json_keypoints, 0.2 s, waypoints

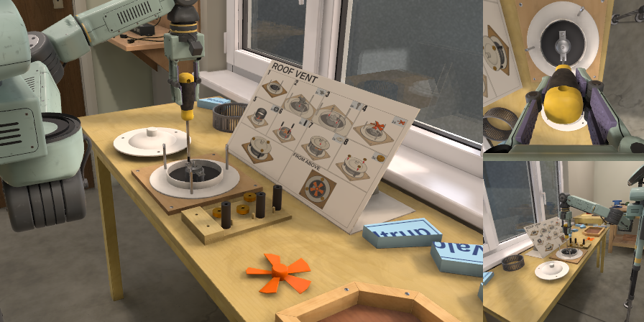R 627 343 225, 0 0 -100, -100 5 0, 35. Base. Camera 135 -740 568, 47 78 -40, 86 -51 1
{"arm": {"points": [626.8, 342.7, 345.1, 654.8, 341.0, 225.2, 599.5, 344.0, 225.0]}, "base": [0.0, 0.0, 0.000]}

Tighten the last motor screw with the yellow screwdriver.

{"arm": {"points": [628.4, 342.2, 342.1, 648.3, 330.6, 222.1, 608.8, 354.0, 222.1]}, "base": [-0.1, 0.1, 0.000]}
